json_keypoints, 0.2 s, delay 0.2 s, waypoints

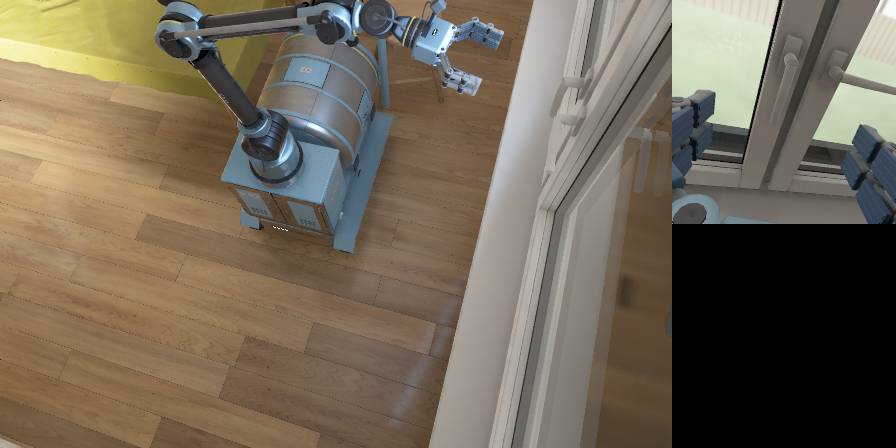R 281 668 1398, 15 98 -14, 99 -14 6, 120. Camera 1051 694 2367, -33 -22 -92, -30 95 -12
{"arm": {"points": [263.2, 550.5, 1415.2, 212.2, 678.0, 1394.1, 350.5, 657.8, 1402.0]}}

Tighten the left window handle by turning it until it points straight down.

{"done": true}
